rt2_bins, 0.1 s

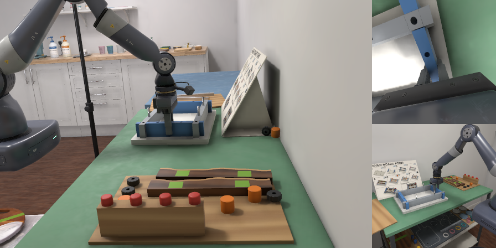R 549 158 43, 1 2 -100, -5 -100 -2, 20. Base. Camera 736 -913 379, -12 95 -28, 99 10 -7

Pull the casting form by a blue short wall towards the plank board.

0 127 123 128 127 128 127 254 128 128 128
